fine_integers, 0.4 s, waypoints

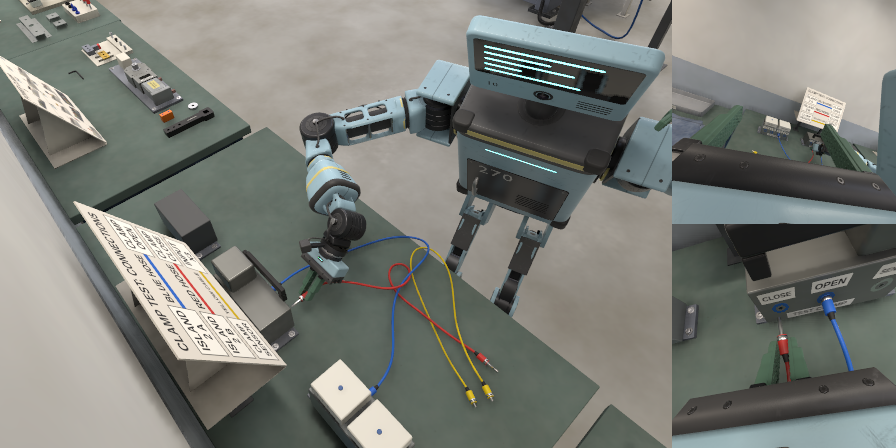R 623 -331 58, 63 -21 -75, -30 -95 1, 13. L 284 263 523, 92 -37 -7, -36 -92 17, 110. Base. Camera 1072 82 1025, -53 -37 -76, -53 85 -4
62319,-33116,5781,28002,-4196,10613,1336,28361,26251,52283,20478,-2207,18477,11000,0,0,0

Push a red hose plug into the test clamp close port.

62911,-33638,5858,28062,-3998,10675,0,28354,26245,52285,20478,-2207,18477,11000,20,37,4
